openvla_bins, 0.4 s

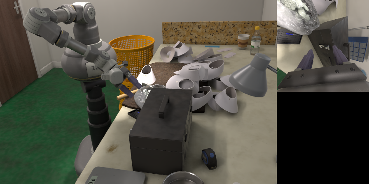R -17 -7 1359, 72 69 -1, 54 -57 -62, 64. Camera 798, -8 -89 -46

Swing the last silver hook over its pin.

88 93 129 141 124 151 255
